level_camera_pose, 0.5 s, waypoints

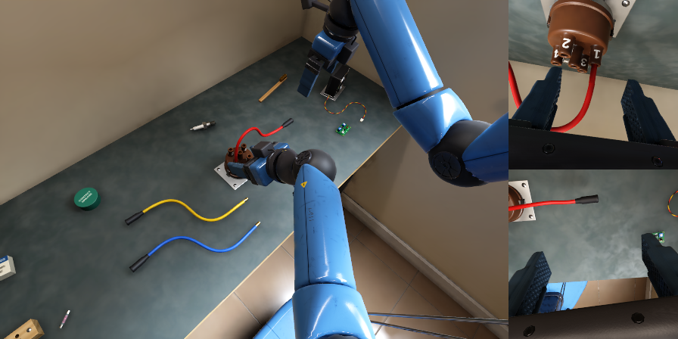R 176 429 534, -7 99 11, 63 -4 78, 94. L 19 563 390, -52 66 54, -71 1 -70, 63. Camera 676, 6 84 54, 100 -7 0
R544607384493599511563496578094 L505641348448566554429501430063

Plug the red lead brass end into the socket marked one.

R544607383 L513627339447566554429501429094
